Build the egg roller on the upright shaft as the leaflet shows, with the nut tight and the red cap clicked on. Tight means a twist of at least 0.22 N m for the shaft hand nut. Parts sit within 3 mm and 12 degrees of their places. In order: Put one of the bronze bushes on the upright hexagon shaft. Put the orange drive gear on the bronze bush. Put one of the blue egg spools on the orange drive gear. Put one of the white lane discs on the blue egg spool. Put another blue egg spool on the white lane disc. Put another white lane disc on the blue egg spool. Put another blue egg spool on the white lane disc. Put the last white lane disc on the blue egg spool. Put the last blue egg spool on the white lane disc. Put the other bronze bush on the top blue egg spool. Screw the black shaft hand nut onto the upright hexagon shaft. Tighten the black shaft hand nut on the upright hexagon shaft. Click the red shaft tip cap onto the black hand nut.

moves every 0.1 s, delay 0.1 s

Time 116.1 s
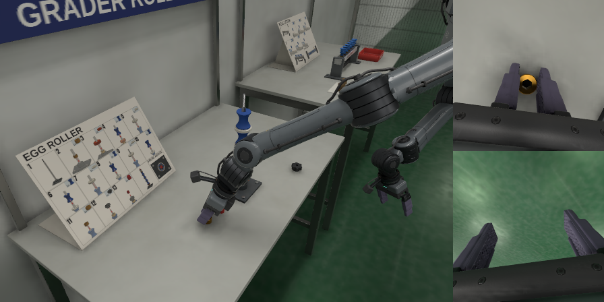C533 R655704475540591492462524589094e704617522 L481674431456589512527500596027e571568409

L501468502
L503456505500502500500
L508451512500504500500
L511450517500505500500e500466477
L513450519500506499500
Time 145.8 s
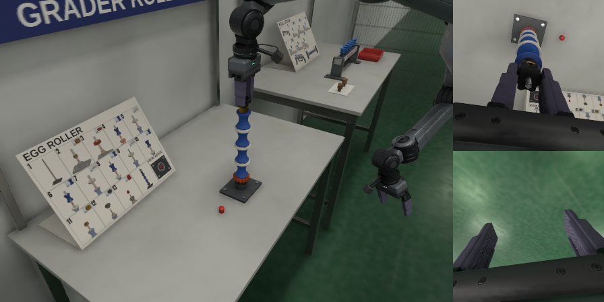C533 R655704475540591492462524589094e704617522 L511596469500600500439500421032e567510423

L500500501500553500497
L500500500500553500500
L500500500500552500500e500499500
L500500501500552500497e499503499
L500500501500552499500
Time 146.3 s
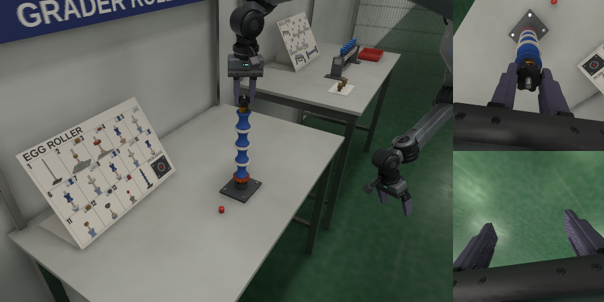C533 R656704475540591492462524589094e704617522 L511596469500600500400500510032e568506424

L500500501500553500500e500500500
L500500501500553500500
L500500500500552499500e500501500
L500500500500552500500
L500500501500553500500e500501499
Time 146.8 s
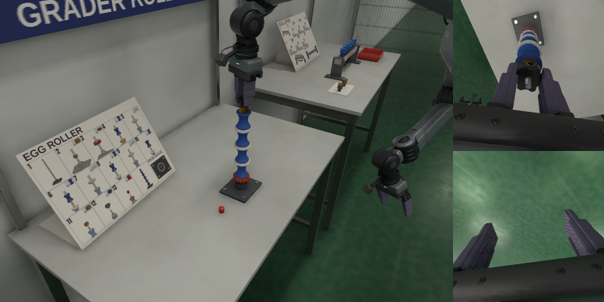C533 R656704475540591492462524589094e704617522 L511596469500600500454500589032e568506424

L500500501500553499500e499504499
L500499501500552499500
L500499501500552500500e500499500
L500499501500553500500e499502499
L500499500500553499500
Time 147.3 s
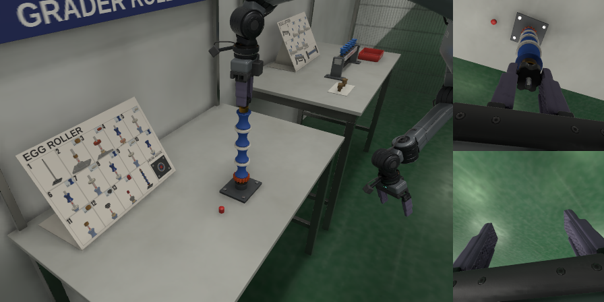C533 R656704475540591492462524589094e704617522 L511597469500600500551500586032e568506424

L500499501500553499500e501500500
L500499501500553500500e499504498
L500499501500552500500
L500499501500552499500e501499500
L500499501500553499500
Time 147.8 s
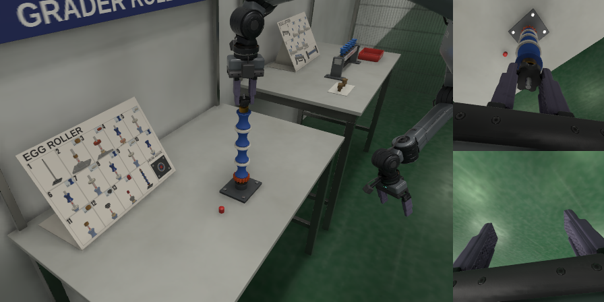C533 R656704475540591492462524589094e704617522 L511597469500600499600500503032e568506424

L500499501500553499500e501499500
L500499501500540499500
L500499501500519499500
hold
hold
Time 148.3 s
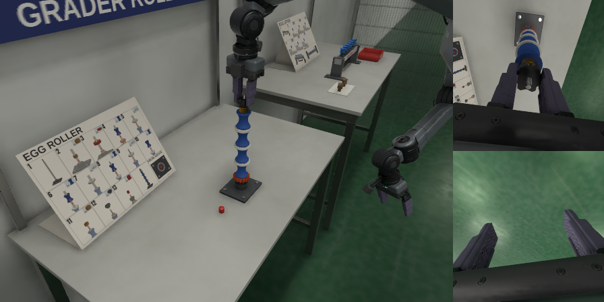C533 R656704475540591492462524589094e704617522 L511597469500600499580500440032e568506425

L500499501500499500515
hold
hold
hold
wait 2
L500500499500496500500
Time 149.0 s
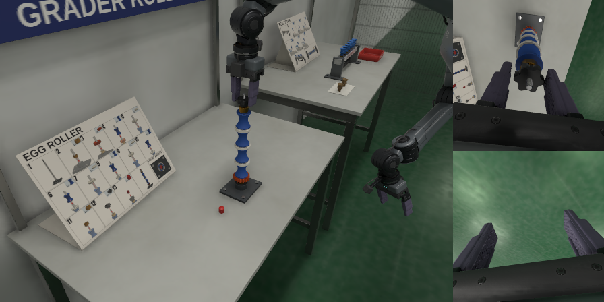C533 R655704475540591492462524589094e704617522 L511596469500600500580500440047e568505425

L500500499500478500500
L500500499500458500500
L500501500500449500500
L500501500500447500500
L500500500500447500500
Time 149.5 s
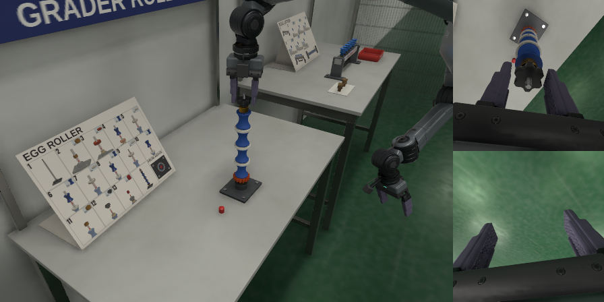C533 R655704475540591492462524589094e704617522 L511596469500600500599500489047e567509424

L500500500500447500500e500502498
L500500500500448500500
L500499500500448500500e500499500
L500501500500447500500
L500500500500448501500e500499500
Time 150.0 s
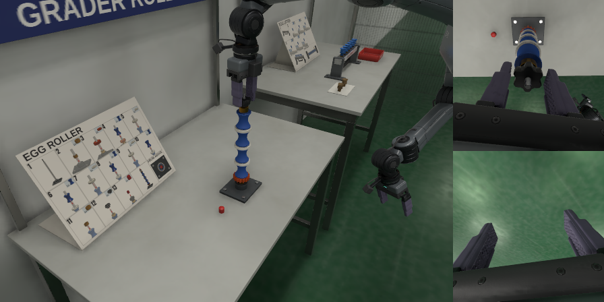C533 R656704475540591492462524589094e704617522 L511596469501600500562500578047e566511423

L501500499500448500500e501496501
L500499500500447500500
L500500500500447500500e499501501
L500501500500447500500e500499501
L500500500500447500500e501497500
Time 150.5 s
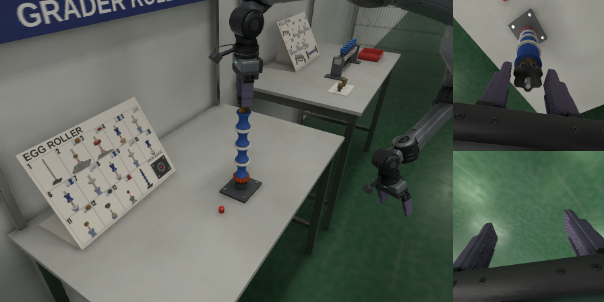C533 R655704475540591492462524589094e704617522 L511596469500600500467500594047e566511422

L500500500500448500500
L500499500500448500500e500499501
L500501500500447500500
L500500501500447500500e500499501
L501500500500447500500
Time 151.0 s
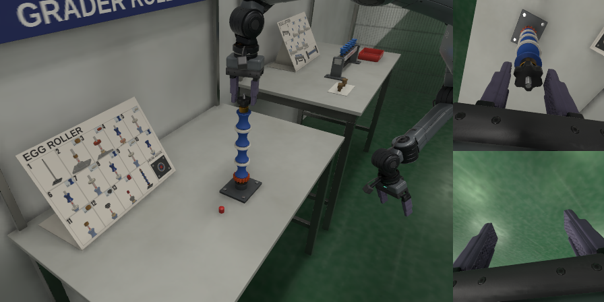C533 R655704475540591492462524589094e704617522 L511596469500600500403500523047e566511422

L500499500500448500500e500499501
L500501499500448500500e501496502
L500499500500447500500
L500500500500447500500e499501502
L500501500500448500500
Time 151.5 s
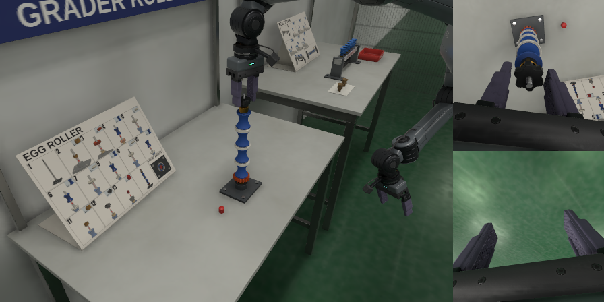C533 R655704475540591492462524589094e704617522 L511596469500600500429500430047e566511422

L500499500500451500500e499503499
L500500499500469500500
L500500500500490500500
hold
L500500500500500500497
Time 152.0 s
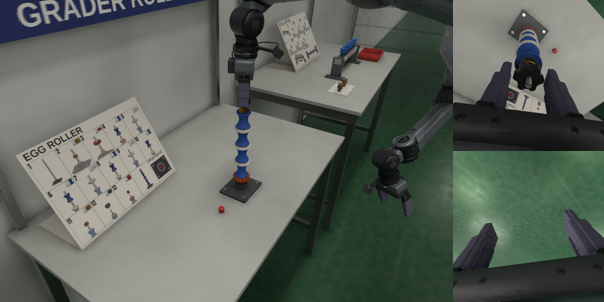C533 R655704475540591492462524589094e704617522 L511596469500600500488500401047e566512422

L500500500500500500497
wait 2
L500500500500500500497
L500500500500500500497
hold
L500500500500500500497
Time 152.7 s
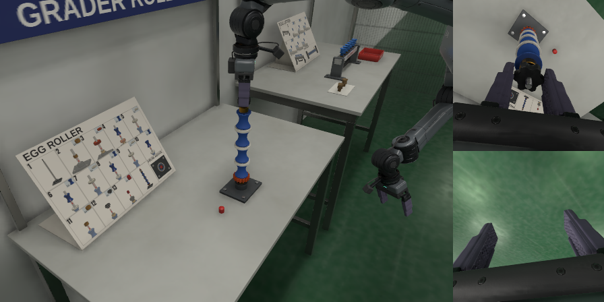C533 R655704475540591492462524589094e704617522 L511596469500600500488500401041e566512422

hold
L500500500500500500497
hold
L500500500500500500497
hold
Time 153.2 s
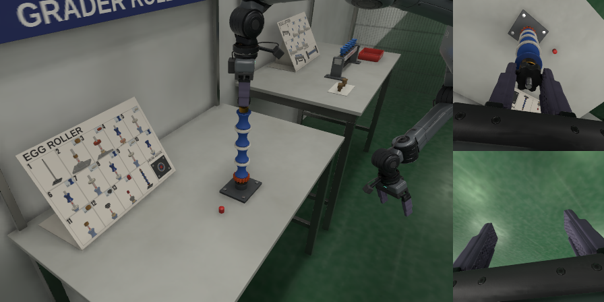C533 R655704475540591492462524589094e704617522 L511596469500600500488500401035e566512422

L500500501500500500497
hold
L500500501500500500497
L500500500500504500497
L500500501500523500497
L500500501500542500497
L500500501500551500497e503490503
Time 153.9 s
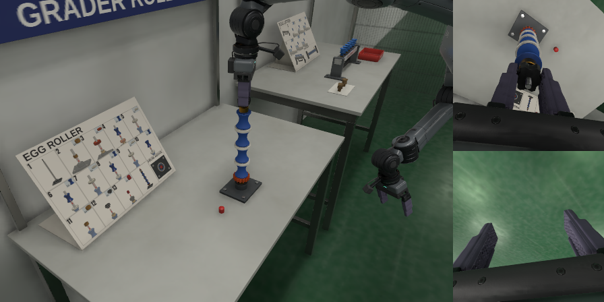C533 R655704475540591492462524589094e704617522 L511596469500600499474499403032e566512422

L500500501500553500497
L500500501500552500497
L500500501500552500500
L500500501500552499497
L500500501500553499500e501498502
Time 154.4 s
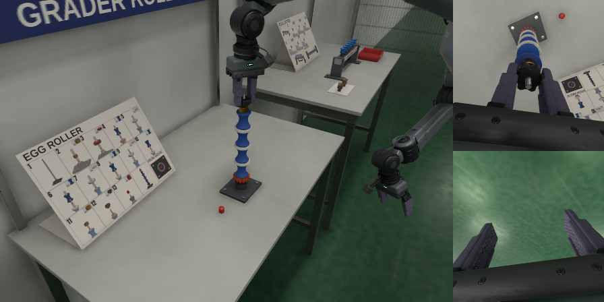C533 R655704475540591492462524589094e704617522 L511596469500600500405500468032e567507424

L500500501500553500500
L500500501500553500500e500501500
L500500501500552499500e500503498
L500500501500552499500
L501500501500552499500e500500500
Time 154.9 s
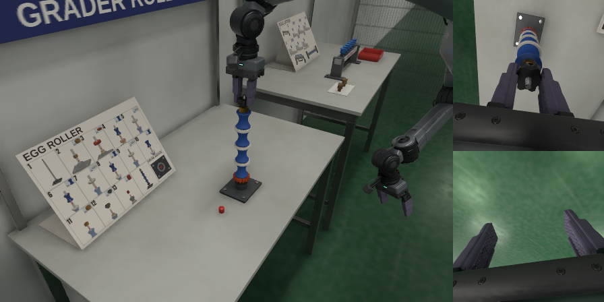C533 R655704475540591492462524589094e704617523 L511596469500600499422500563032e568507424

L501499501500553499500
L501499501500553499500e500501500
L501499501500552500500e499503499
L501499501500552499500
L501499501500552499500e500499501
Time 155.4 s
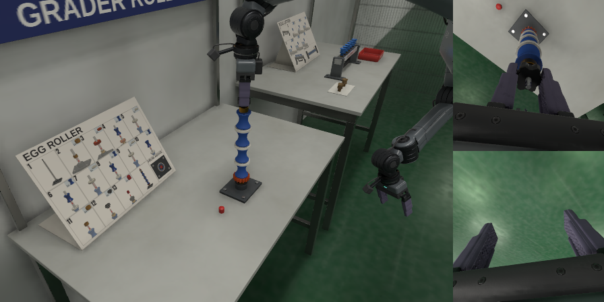C533 R655704475540591492462524589094e704617522 L511597469500600500512500599032e568507424

L501499500500552500500e499502499
L501499500500552500500
L501499500500552499500e500500500
L501499500500553499497
L500499500500553500500e500500500
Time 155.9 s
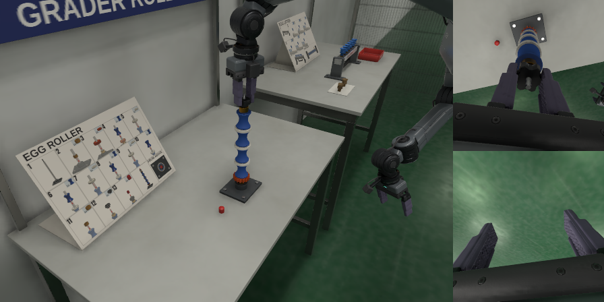C533 R655704475540591492462524589094e704617522 L511597469500600500590500544032e568506424

L500499500500552499500e500502499
L500499500500552499500
L500499500500549499500
L500499500500530500500
L500499500500510500500
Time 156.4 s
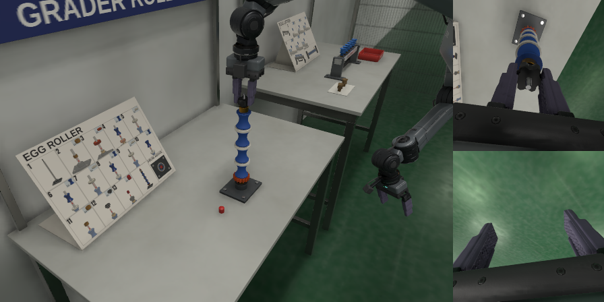C533 R656704475540591492462524589094e704617522 L511597469500600500586500449032e568504425

hold
L500499500500500500497
L500499500500500500497
L500499500500500500497
L500499500500500500497
L500499500500500500497
L500499500500500500497
L500499500500500500515
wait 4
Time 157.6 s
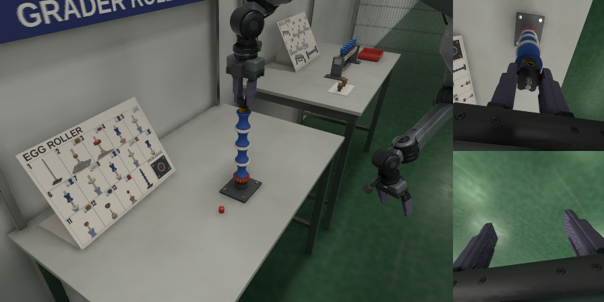C533 R656704475540591492462524589094e704617522 L511597469500600500581500442036e568504425

hold
L500500500500496500500
L500500500500477500500
L500500500500458500500
L500501500500450500500
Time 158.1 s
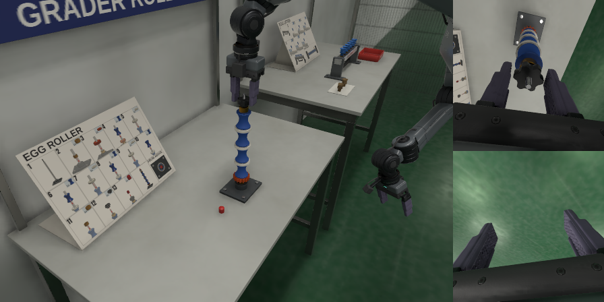C533 R655704475540591492462524589094e704617522 L511596469500600500589500455047e568505425

L500500500500448500500
L500500500500447500500
L500500500500447500500
L500500500500447500500e499504499
L500500500500448500500
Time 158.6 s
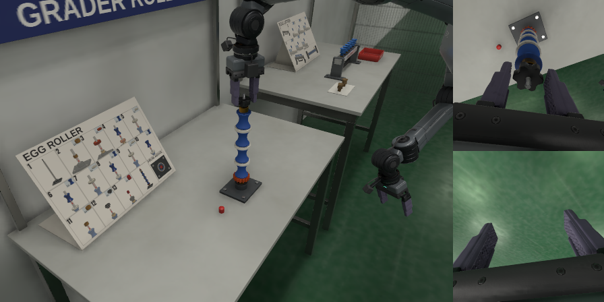C533 R655704475540591492462524589094e704617522 L511596469500600500587500550047e566511423

L500499501500448500500e500500501
L500500500500447500500e501497501
L500500500500447500500
L500501500500448500500e500500500
L500500500500448500500
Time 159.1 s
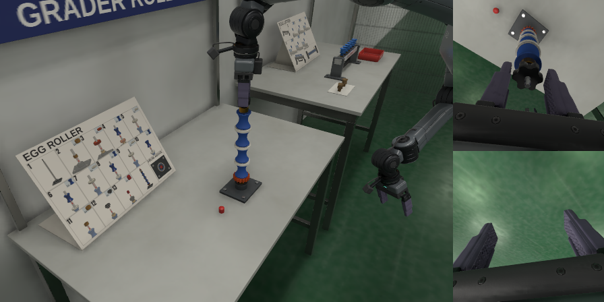C533 R655704475540591492462524589094e704617523 L511596469500600500504500600047e566512422

L500499500500447500500e500498501
L501501499500447500500
L500500500500448500500e500498501
L500500500500448500500e500498503
L500499501500447500500e500498503
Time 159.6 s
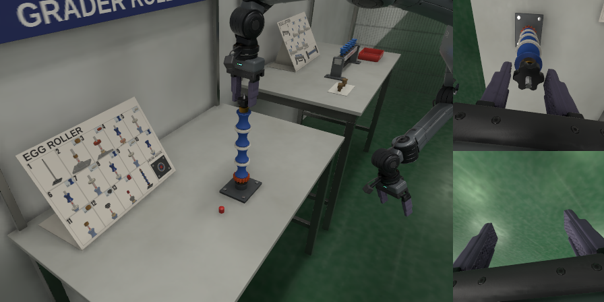C533 R656704475540591492462524589094e704617522 L511597469500600500418500557047e566511422

L500500500500447500500
L500500500500447500500e500500500
L500501499500447500500e501497501
L500499500500448500500e500499501
L501500500500448500500e500499500
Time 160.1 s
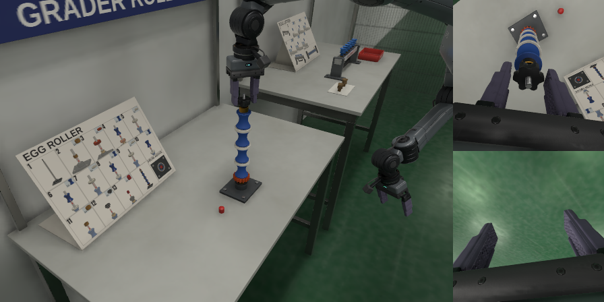C533 R655704475540591492462524589094e704617522 L511596469500600500408500461047e566511423

L500500500500447500500
L500500500500447500500e500500501
L500500500500451500500
L500499500500470500500
hold
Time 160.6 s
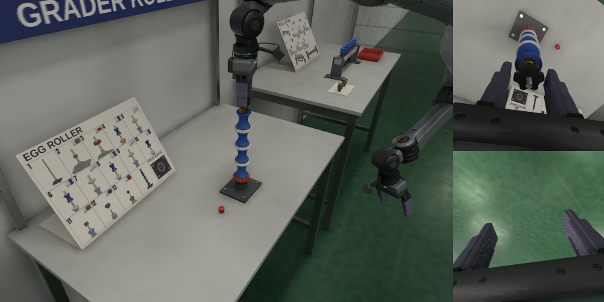C533 R655704475540591492462524589094e704617522 L511596469500600500481500402047e566511423

hold
L500500500500500500497
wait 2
L500500500500500500497
hold
L500500500500500500497
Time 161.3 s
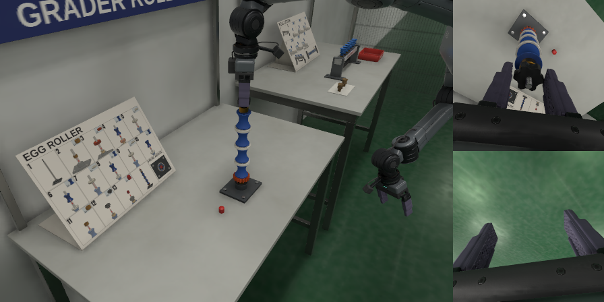C533 R655704475540591492462524589094e704617522 L511596469500600500491500400044e566512422

hold
L500500500500500500497
hold
L500500500500500500497
hold
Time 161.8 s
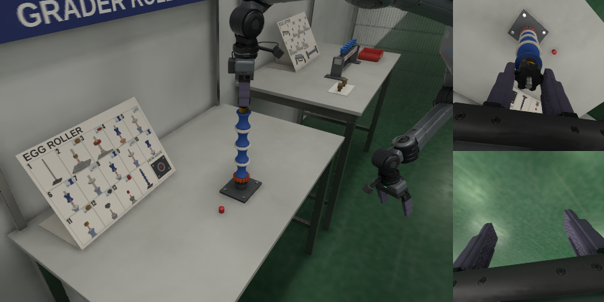C533 R655704475540591492462524589094e704617522 L511596469500600500491500400038e566512422

L500500500500500500497
hold
L500500501500500500497
hold
L500500501500500500497
L500500500500504500497
L500500500500523500497e502493501
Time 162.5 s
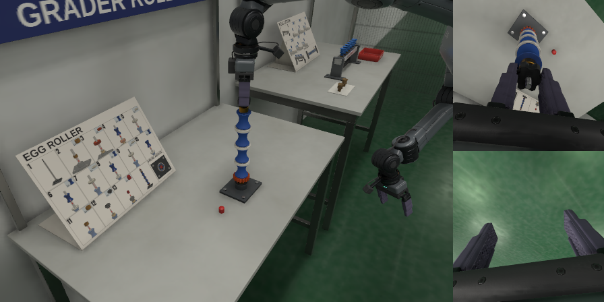C533 R655704475540591492462524589094e704617523 L511596469500600499491499400032e566512422

L500500501500543500497
L500500501500551500497
L500500501500553500497e504488504
L500500501500553500497
L500500501500553499500e502495502
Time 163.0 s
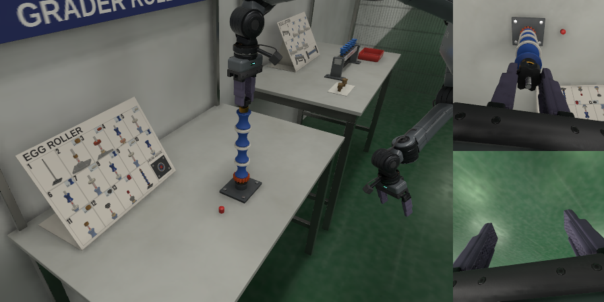C533 R655704475540591492462524589094e704617522 L511596469500600499426499433032e567508424

L500500501500553499497e500500501
L500500501500553500500e500500500
L500500501500553500500e500501500
L500500501500553499500e500502499
L500500501500553499500
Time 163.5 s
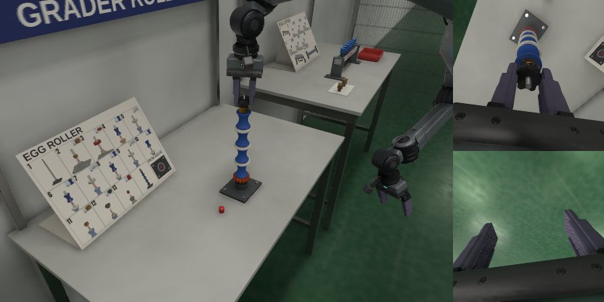C533 R655704475540591492462524589094e704617523 L511596469500600499404500527032e568506424

L501500501500553499500e500500500
L501500501500553499500
L501500501500553499500e500501500
L501500501500553499500e500503498
L501500501500553499500
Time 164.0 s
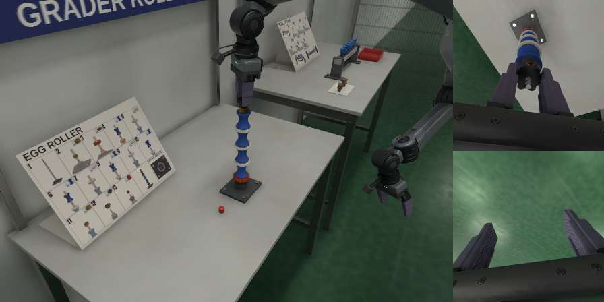C533 R655704475540591492462524589094e704617522 L511596469500600500472500596032e568506424

L501500501500553499500e501499500
L501500501500553500500e499502499
L501500500500553499500
L501500500500553499500e500500501
L501500500500553500500
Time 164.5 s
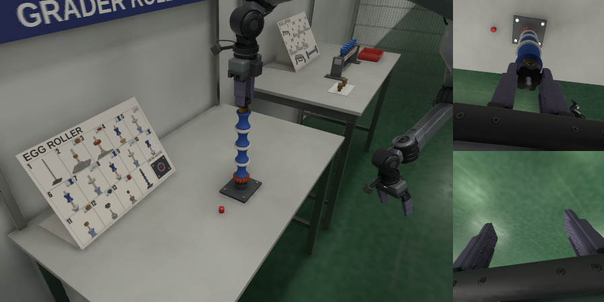C533 R655704475540591492462524589094e704617522 L511596469500600500567500574032e568506425

L501499500500553500500e499501500
L500499500500553499500e499504499
L500499500500553499500
L500499500500553499500e501499500
L500499500500549500500
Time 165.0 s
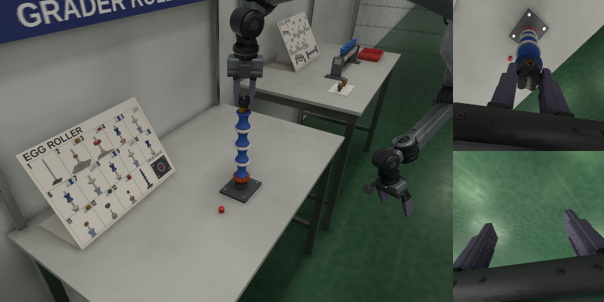C533 R656704475540591492462524589094e704617522 L511597469500600500598500482032e568506424

L500499500500530500500
hold
L500499500500502500497
L500499500500500500497
L500499500500500500497
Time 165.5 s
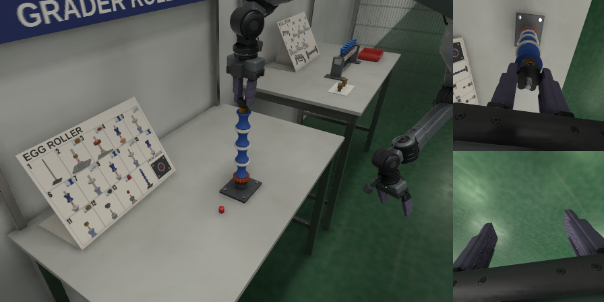C533 R656704475540591492462524589094e704617522 L511597469500600500579500439032e568505425

L500499500500500500497
L500499500500500500497
L500499500500500500497
L500499500500500500497
L500499500500500500497
L500499500500500500497
L500499500500500500497
L500499500500500500515
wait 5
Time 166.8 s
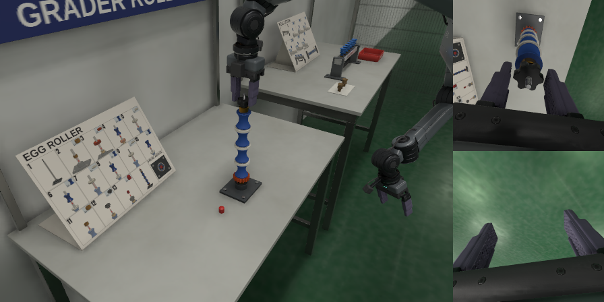C533 R655704475540591492462524589094e704617522 L511596469500600500579500439047e568505425

L500501500500496499500
L500501500500477500500
L500500500500458500500
L500500500500449500500
L500500500500448500500
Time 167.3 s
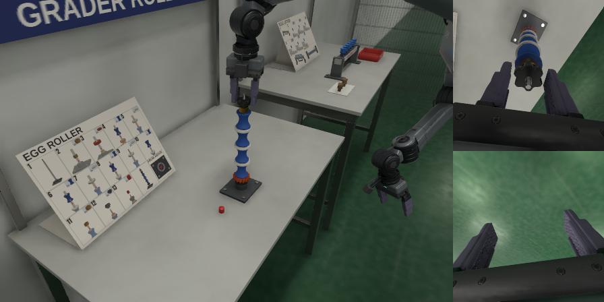C533 R655704475540591492462524589094e704617522 L511596469500600500598500478047e567507424

L500500500500448500500
L500500500499447500500e499505499
L500500500499447500500
L500500500500448500500e500499501
L500500499500448500500
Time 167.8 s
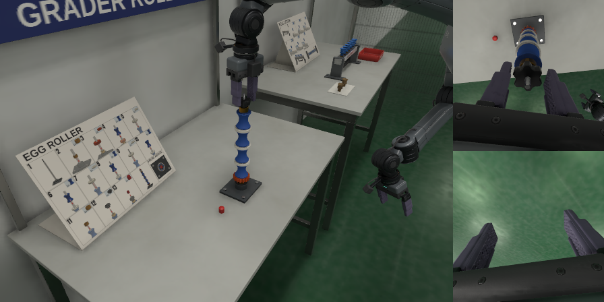C533 R655704475540591492462524589094e704617522 L511596469500600500570500571047e566512423

L500499500500447500500e501498500
L500500500500447500500
L500500500500448501500e500498500
L500501500500448500500
L500499500500448500500e500499501
